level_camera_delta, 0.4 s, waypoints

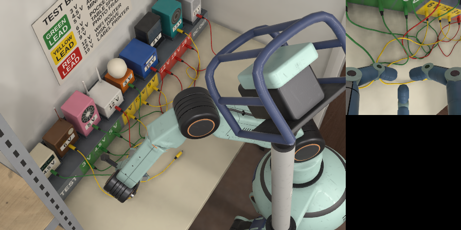R -233 1421 703, 2 76 65, 92 -27 29, 22, tips 0 -19 133, 16 9 133, -17 10 132. Base. Camera 1541, -6 84 53, 100 7 0

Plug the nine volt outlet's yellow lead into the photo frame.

R592532543491551498501i500500500m500501500 B500500500
